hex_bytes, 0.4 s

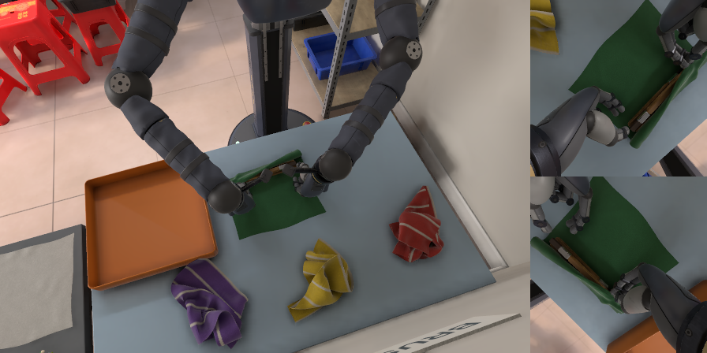R -99 805 379, -24 55 80, 40 80 -44, 0, tips 15 49 120, 23 53 124, 5 52 124, -10 43 56, -22 42 51. L 75 807 417, -23 60 76, 5 -78 63, 29, tips 15 -25 124, 24 -69 126, 7 -69 126, -10 -40 66, -21 -39 59. Base. Camera 847, -3 89 45, 100 3 0

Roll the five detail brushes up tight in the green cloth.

800800800800800800FFF8008008008008008008008008008008008008008008007A07EA707A0B7907F988D7FE8627F67F379B8008007A1800800800800800800800800800800
